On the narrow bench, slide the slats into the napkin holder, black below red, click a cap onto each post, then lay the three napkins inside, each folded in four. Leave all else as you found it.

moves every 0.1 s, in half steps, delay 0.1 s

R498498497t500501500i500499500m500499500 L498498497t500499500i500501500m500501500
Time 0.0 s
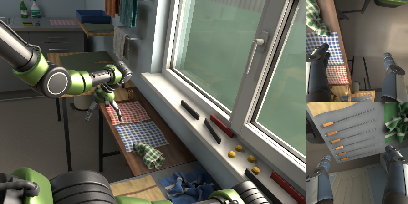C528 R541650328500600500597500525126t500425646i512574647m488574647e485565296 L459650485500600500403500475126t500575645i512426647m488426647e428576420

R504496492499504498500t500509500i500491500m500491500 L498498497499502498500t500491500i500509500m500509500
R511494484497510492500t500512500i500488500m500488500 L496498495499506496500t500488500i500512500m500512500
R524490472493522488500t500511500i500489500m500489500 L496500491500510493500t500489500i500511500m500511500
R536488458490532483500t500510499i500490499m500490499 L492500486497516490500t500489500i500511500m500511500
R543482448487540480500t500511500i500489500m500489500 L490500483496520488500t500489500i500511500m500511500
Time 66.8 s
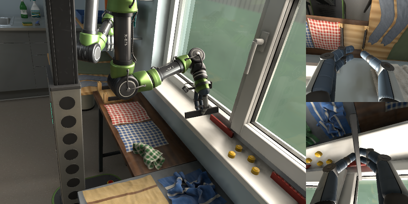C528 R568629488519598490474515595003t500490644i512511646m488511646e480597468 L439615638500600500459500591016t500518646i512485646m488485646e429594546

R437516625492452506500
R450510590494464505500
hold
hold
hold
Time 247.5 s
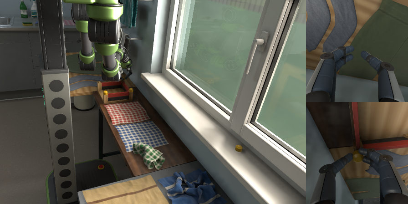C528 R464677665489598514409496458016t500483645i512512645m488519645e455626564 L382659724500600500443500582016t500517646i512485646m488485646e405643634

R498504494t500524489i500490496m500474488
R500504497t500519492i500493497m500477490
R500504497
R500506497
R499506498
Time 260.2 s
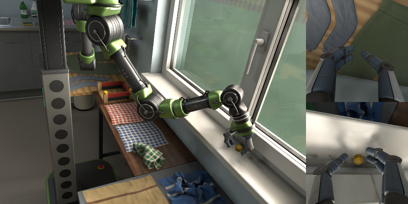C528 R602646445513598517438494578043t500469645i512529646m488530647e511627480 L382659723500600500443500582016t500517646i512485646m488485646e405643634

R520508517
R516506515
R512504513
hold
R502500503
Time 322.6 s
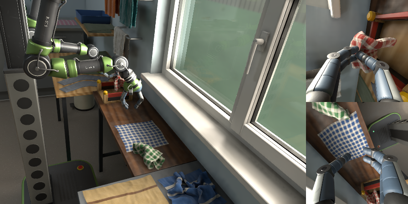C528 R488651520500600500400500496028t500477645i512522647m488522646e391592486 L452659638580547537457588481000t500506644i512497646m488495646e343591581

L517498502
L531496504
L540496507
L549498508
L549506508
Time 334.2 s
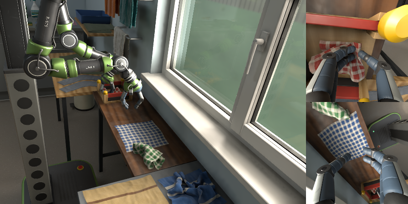C528 R488651520500600500400500496028t500477645i512522647m488522646e391592486 L440693625501600500409500458006t500512646i512489646m488489647e386596603

Li500505500m500501499
Li500506500
Li500505500
Li500506500
Li500501500
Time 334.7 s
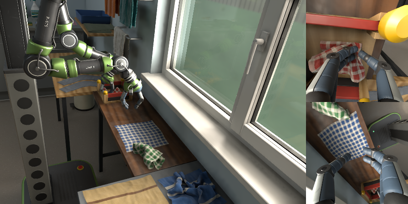C528 R488651520500600500400500496028t500477645i512522647m488522646e391592486 L440693625501600500409500458003t500512646i512494647m488489647e386596603

Lt500487494i500509495m500509496
Lt500476487i500518490m500518492
Lt500470481i500523486m500523488
L499502498
L499504498t500474483
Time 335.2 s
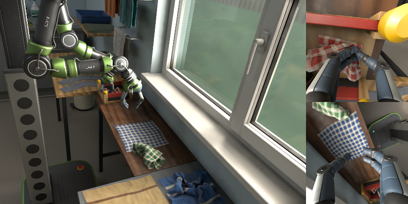C528 R488651520500600500400500496028t500477645i512522647m488522646e391592486 L440694625500600499409500458000t500506643i512497645m488496644e386596603

hold
hold
L497504500
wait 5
L497506500
hold
hold
hold
L497494500503500498500
L498480501505500494500
L500460503508500487500
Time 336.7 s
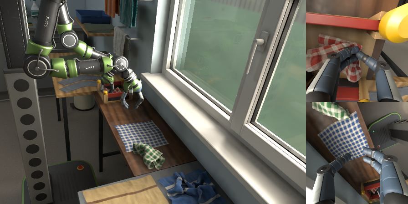C528 R488651520500600500400500496028t500477645i512522647m488522646e391592486 L440694625501600499409501458000t500506643i512498645m488496644e386596603

L501442504508500481500m500517491
L502432506510500477500
L502428509512500473500
L504426512514500472500
L506428515514500469500
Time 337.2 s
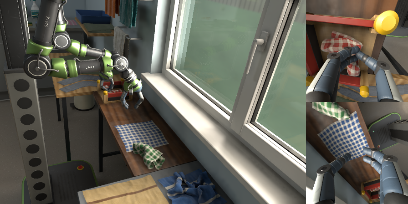C528 R488651520500600500400500496028t500477645i512522647m488522646e391592486 L441684626513599505410514458000t500506643i512498645m488497644e375597599

L508428517514500469500
L509428518514500469500
L512430519516500471500
L513432520514500472500
L514436522514500472500
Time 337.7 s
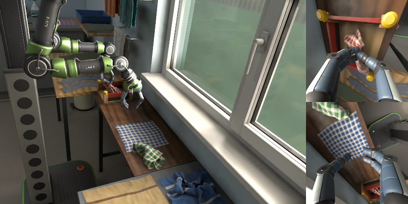C528 R488651520500600500400500496028t500477645i512522647m488522646e391592486 L443670630532593515415536461000t500506643i512498645m488497644e362597593

L513442520511500474500
L512452516509500478500
L508464511508500484500
L505478506504500489500
hold
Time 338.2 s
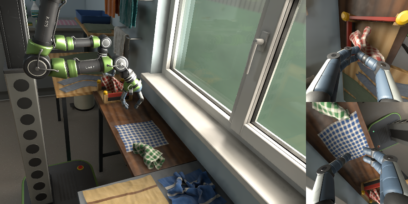C528 R488651520500600500400500496028t500477645i512522647m488522646e391592486 L446659633547586522422551464000t500506643i512498645m488497643e356595590

hold
L500498500502500499500
hold
hold
hold
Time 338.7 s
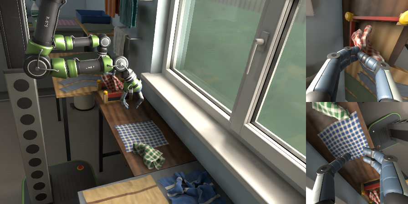C528 R488651520500600500400500496028t500477645i512522647m488522646e391592486 L446657634549584523423554465000t500506643i512498645m488497643e356595589

hold
hold
hold
hold
hold
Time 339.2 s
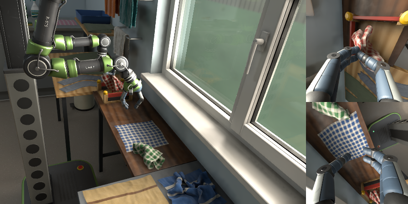C528 R488651520500600500400500496028t500477645i512522647m488522646e391592486 L446657634549584523423554465000t500506643i512498645m488497643e356595589

L499480498502504493500
L500458497505506486500
L504428492509510478500
L509408486510516473500
L522408466510524473500i500521488
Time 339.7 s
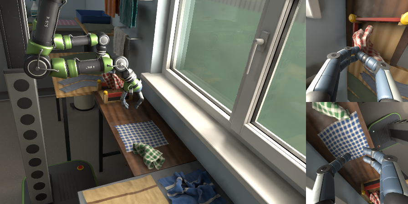C528 R488651520500600500400500496028t500477645i512522647m488522646e391592486 L447652634554581523426559468000t500506643i512498645m488497643e353595588

L535422446508532477500
L551450424505540486500
L561476411501544494500
L567492402500546500500
L567502399500548503500
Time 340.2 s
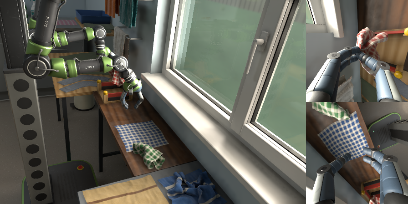C528 R488651520500600500400500496028t500477645i512522647m488522646e391592486 L454638623568572514429569486000t500506643i512499645m488497644e348594589

L567504397499548506500
L567508397499546506500
L569514398500542507500
L567524399500538510500
L568534404502534513500
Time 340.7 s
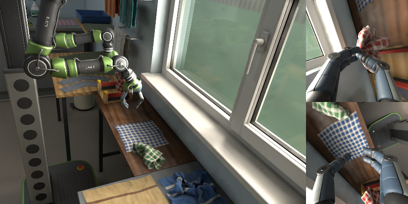C528 R488651520500600500400500496028t500477645i512522647m488522646e391592486 L468640603566574493426567509000t500506643i512499644m488497644e359596596

L567542407502532516500
L566546408505528516500
L567548409505528516500
L566548408506526518500
L566548408506526518500
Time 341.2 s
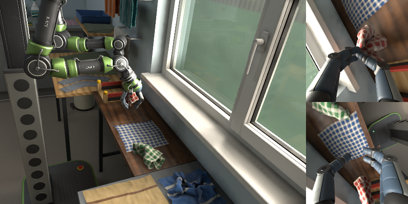C528 R488651520500600500400500496028t500477645i512522647m488522646e391592486 L482648584556581482424559526000t500506643i512499644m488496644e378597597

L562546413506524515500
L557542422505522514500
L546534435506520511500
L534526449504516509500
L519514468
